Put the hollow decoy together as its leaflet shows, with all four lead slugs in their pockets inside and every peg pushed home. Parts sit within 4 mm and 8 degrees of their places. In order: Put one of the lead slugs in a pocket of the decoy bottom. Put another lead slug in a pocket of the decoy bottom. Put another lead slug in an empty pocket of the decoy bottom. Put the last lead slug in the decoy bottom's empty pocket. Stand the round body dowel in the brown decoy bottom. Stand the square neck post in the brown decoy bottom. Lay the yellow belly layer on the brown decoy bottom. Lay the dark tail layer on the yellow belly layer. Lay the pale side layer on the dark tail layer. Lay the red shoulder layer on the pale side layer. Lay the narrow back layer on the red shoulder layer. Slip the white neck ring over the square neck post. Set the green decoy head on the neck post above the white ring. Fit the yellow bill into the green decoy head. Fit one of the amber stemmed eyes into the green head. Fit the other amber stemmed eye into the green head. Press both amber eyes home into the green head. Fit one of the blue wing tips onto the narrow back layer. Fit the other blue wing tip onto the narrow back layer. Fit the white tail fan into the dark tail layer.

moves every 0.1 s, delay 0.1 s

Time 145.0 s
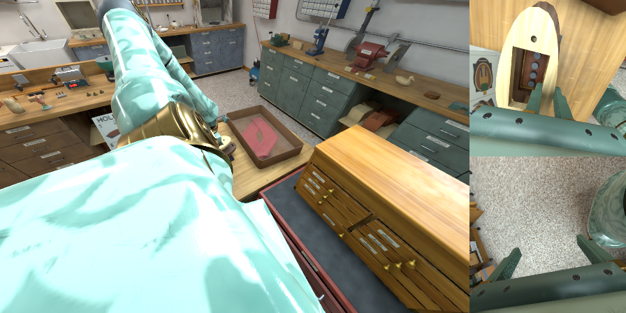C548 R526690148474589463476531592110e480602156 L476634373500600499552499415022e445517353 E569548

L500515500
L500522500
L500524500
L500517499
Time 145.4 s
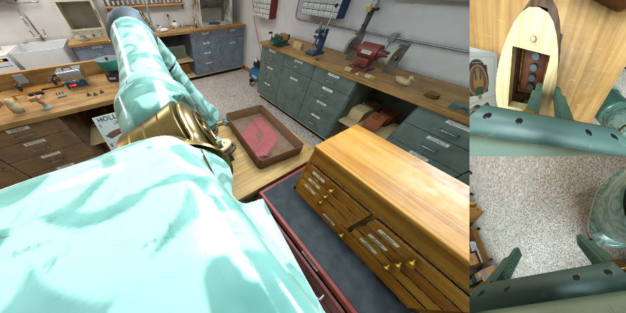C548 R526690148474589463476531592110e480602156 L476640373500600499552499414022e447521355 E569548

L500508499
hold
hold
hold
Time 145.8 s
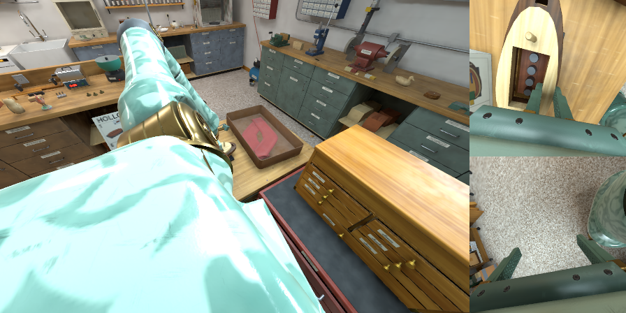C548 R526690148474589463476531592110e480602156 L476645373500600499552500414022e448525357 E569548

L500500500500500500510
L500500500500500500508
hold
L500500500
